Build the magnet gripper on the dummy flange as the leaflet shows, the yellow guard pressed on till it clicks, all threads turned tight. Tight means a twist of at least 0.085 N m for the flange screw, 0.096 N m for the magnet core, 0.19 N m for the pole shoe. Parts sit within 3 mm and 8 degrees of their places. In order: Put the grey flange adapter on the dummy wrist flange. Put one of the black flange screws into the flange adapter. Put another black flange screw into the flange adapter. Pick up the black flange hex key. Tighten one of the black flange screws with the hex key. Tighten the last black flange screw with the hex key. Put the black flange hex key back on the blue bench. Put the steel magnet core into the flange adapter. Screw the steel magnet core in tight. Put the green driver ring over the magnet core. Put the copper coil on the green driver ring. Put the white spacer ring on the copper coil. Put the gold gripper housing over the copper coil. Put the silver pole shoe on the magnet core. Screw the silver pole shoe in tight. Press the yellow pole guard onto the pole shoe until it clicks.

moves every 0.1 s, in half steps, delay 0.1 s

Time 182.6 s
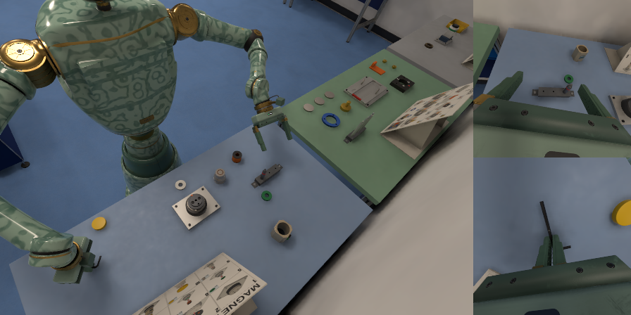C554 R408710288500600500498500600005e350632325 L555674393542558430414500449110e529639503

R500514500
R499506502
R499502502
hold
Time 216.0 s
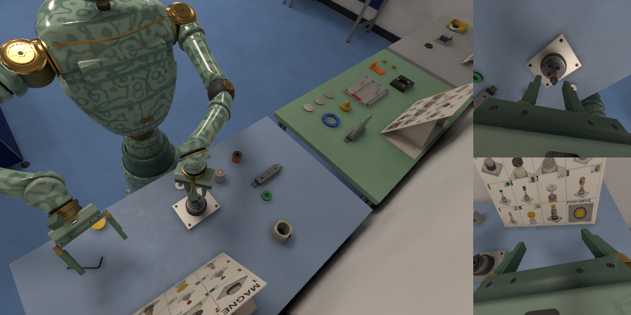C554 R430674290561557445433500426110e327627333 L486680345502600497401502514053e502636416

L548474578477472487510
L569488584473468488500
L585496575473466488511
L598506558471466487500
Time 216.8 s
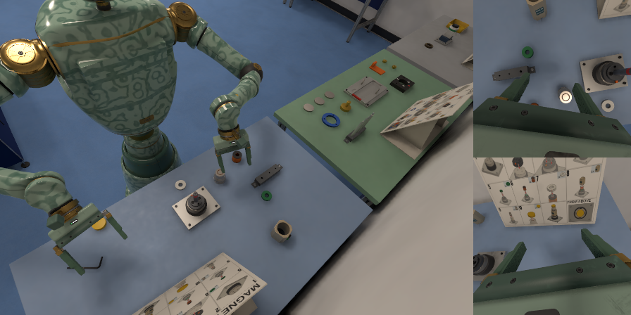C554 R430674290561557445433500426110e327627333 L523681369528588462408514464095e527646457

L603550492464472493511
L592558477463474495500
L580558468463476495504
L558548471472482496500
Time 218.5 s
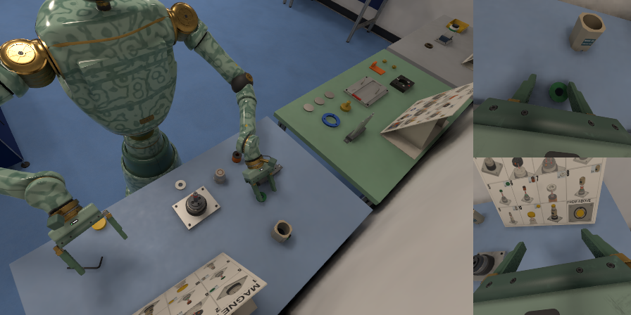C554 R430674290561557445433500426110e327627333 L551708356544569443421499439061e519660458

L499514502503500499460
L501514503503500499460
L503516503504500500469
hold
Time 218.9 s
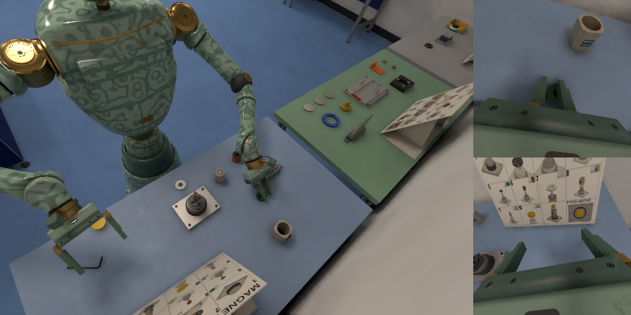C554 R430674290561557445433500426110e327627333 L551708356544568442421499439000e519660458

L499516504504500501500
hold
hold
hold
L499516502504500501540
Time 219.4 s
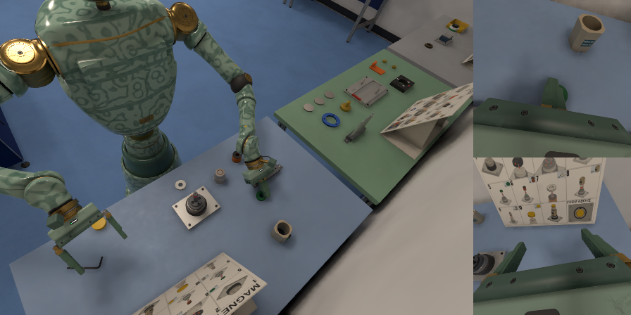C554 R430674290561557445433500426110e327627333 L551708356545568442421500439000e519660458

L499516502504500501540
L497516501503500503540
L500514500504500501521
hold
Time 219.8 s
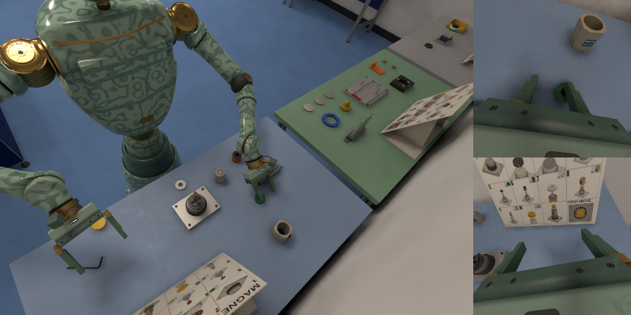C554 R430674290561557445433500426110e328627333 L551709357544569442421499439060e519660458

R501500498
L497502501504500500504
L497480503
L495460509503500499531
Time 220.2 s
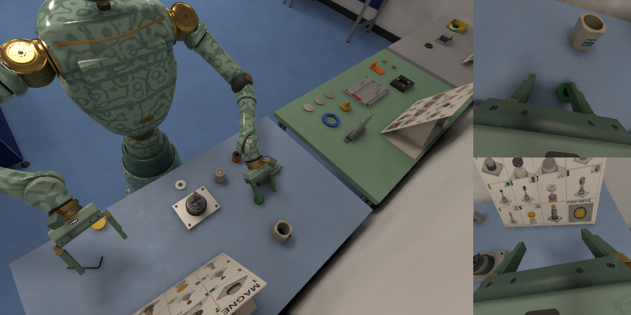C554 R430674289561557445433500426110e327627333 L551707357544570443421500439064e520659459

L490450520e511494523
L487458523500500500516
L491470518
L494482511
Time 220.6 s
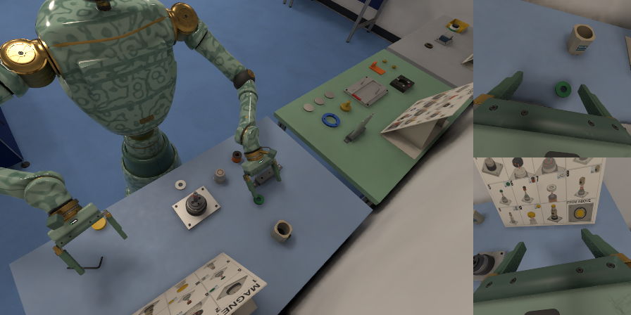C554 R430674290561557445433500426110e327627333 L549698361544569443421500439110e522658463

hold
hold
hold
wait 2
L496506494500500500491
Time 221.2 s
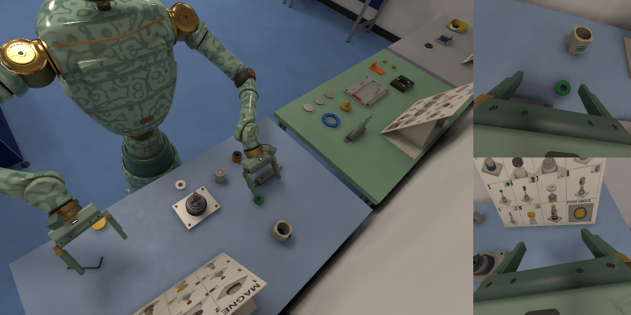C554 R430674290561557445433500426110e327627333 L548698361544570443421500439110e522658464

L492514488500500500467
L484524479
L477532470500500500484
L477536470
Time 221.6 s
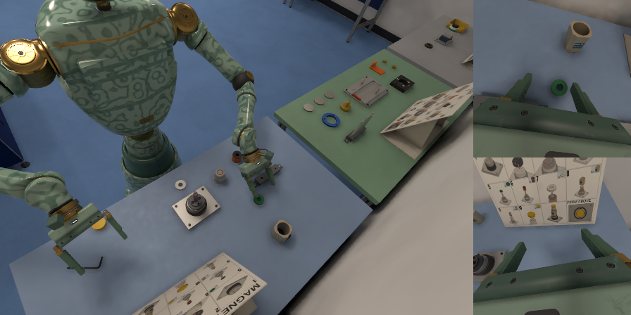C554 R430674290561557445433500426110e327627333 L545703356544570443421500439060e519660459

L482534474
L491532484
L498526493
L501514498
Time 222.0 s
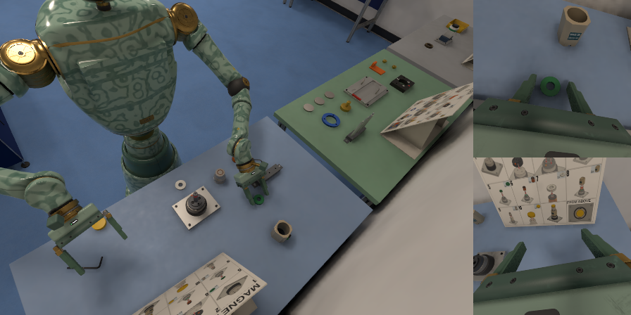C554 R430674290561557445433500426110e327627333 L543710352544570443421500439060e516663454

hold
L499500502
L499500502500500500460
L500498500500500500460
L500498500500500500460
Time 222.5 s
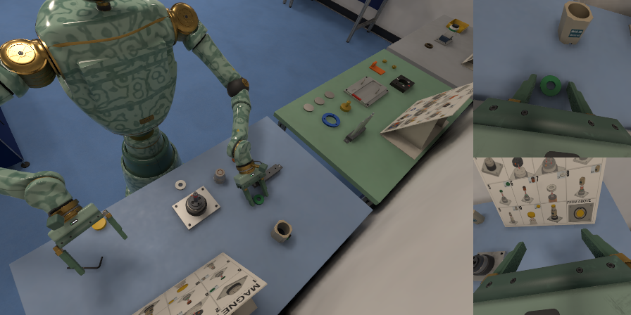C554 R430674290561557445433500426110e327627333 L543710352544570443421500439039e516663454

L500498500500500500490
L499500502500500500490
L499498502500500500490
hold
hold
L500500500
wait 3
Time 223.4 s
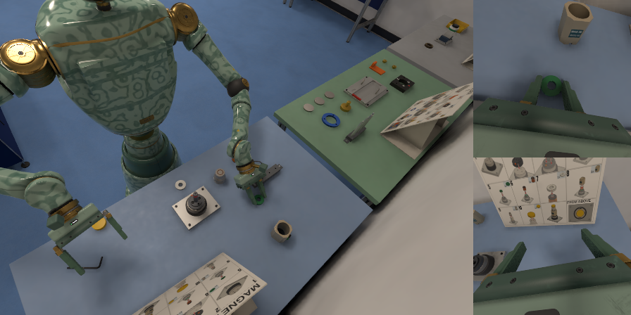C554 R430674290561557445433500426110e327627333 L543710352544570443421500439039e516663454

L489474500498504499500
L474448501498506499500
L441436503500514500500
L409436504500522500500
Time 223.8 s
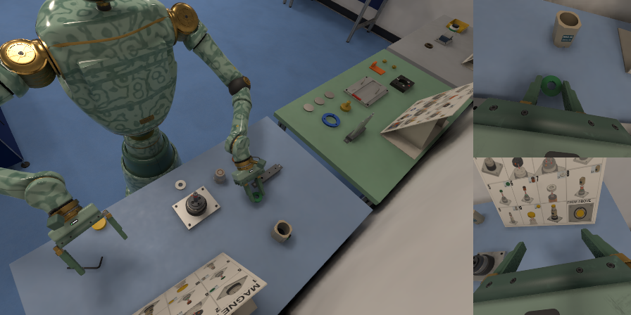C554 R430674290561557445433500426110e327627333 L536701352541569440418500443039e518661457

L392438502500526500500
L390440502500526500500
L390438503502526501500
L388438503502528501500
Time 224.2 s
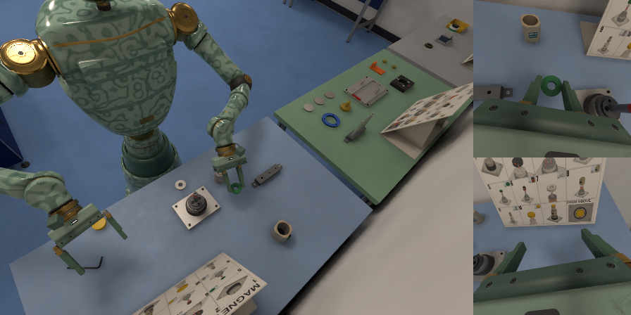C554 R430674290561557445433500426110e327627333 L513688353529569434408500460039e519660457

L388438503500528500500
L394442503500526500500
L416452502500520500500
L444468502500514500500
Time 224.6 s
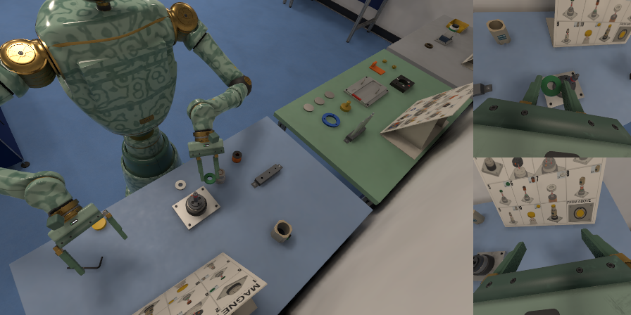C554 R430674290561557445433500426110e327627333 L491676354516569430402500478039e518659451

L471484502
L491494501
hold
hold
hold
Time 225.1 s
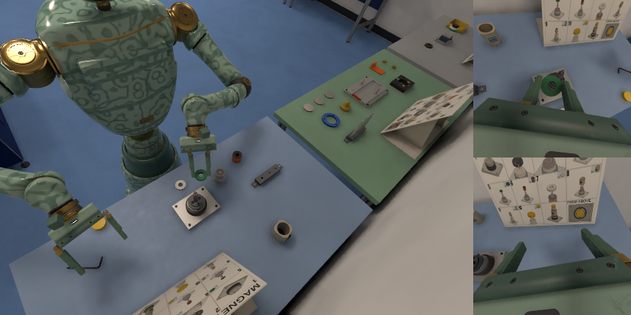C554 R430674290561557445433500426110e327627333 L487674354514569429402500481039e517658449

L492502476502500501500e485504477
L484502451
L482502440
L482506444500500500500
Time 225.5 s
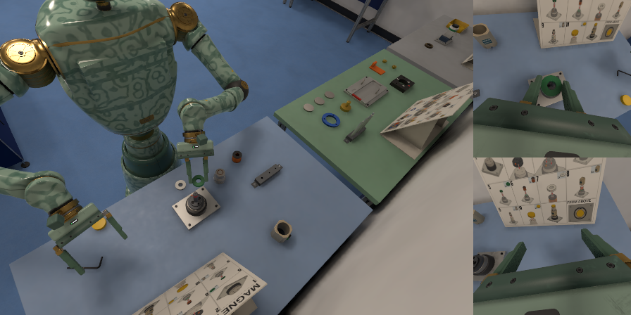C554 R430674289561557445433500426110e327627333 L485675345514570430402500481039e513658442

L490520469500500500500
L496536492
L499534502
L499524502
